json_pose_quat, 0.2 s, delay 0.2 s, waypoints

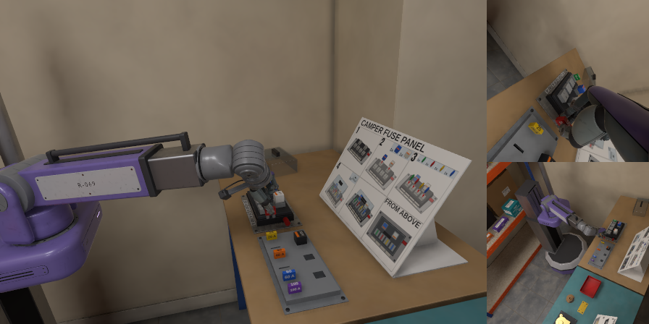R 639 -111 105, 38 -3 -93, 5 100 -1, 5, tips 15 38 122, 23 58 122, 7 58 123, -8 28 64, -17 31 56. Base. Camera 440 -820 530, 18 92 -36, 97 -23 -9
{"arm": {"position": [0.639, -0.111, 0.105], "rotation": [0.193, 0.024, 0.981, -0.009], "gripper": 0.005, "thumb": [0.015, 0.038, 0.122], "index": [0.023, 0.058, 0.122], "middle": [0.007, 0.058, 0.123], "ring": [-0.008, 0.028, 0.064], "little": [-0.017, 0.031, 0.056]}, "base": [0.000, 0.000, 0.000]}

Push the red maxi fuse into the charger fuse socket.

{"arm": {"position": [0.649, -0.011, 0.106], "rotation": [0.195, 0.039, 0.980, -0.008], "gripper": 0.000, "thumb": [0.017, 0.050, 0.117], "index": [0.023, 0.053, 0.120], "middle": [0.006, 0.051, 0.120], "ring": [-0.008, 0.028, 0.063], "little": [-0.016, 0.031, 0.057]}, "base": [-0.001, 0.000, 0.000]}
